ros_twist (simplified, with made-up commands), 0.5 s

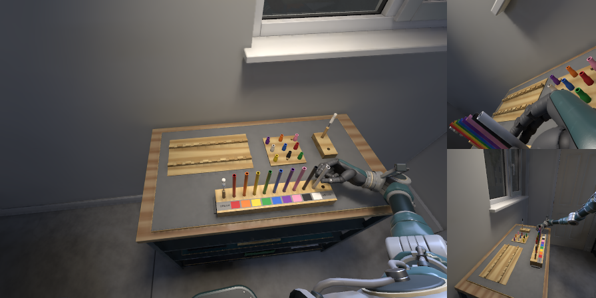R 403 -402 126, -16 98 -10, 99 16 0, 9, tips 15 34 124, 24 58 126, 7 58 125, -10 43 56, -22 42 51. Base. Head -10 52. Camera 126 -19 716, 61 -10 -79, -17 -98 0

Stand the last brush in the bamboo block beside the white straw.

twist: {linear: {x: 0.017, y: -0.038, z: 0.050}, angular: {x: -0.03, y: 0.01, z: -0.03}}
gripper: {position: 0.025}
thumb: {thumb_x: 0.000, thumb_y: -0.015, thumb_z: 0.000}
index: {index_x: 0.000, index_y: 0.017, index_z: 0.000}
middle: {middle_x: 0.000, middle_y: 0.017, middle_z: 0.000}
ring: {ring_x: 0.000, ring_y: -0.004, ring_z: 0.009}
little: {little_x: -0.001, little_y: 0.000, little_z: 0.008}
cmd_vel: {linear: {x: 0.000, y: 0.000}, angular: {z: 0.000}}
head: {pan: 0.00, tilt: 0.00}
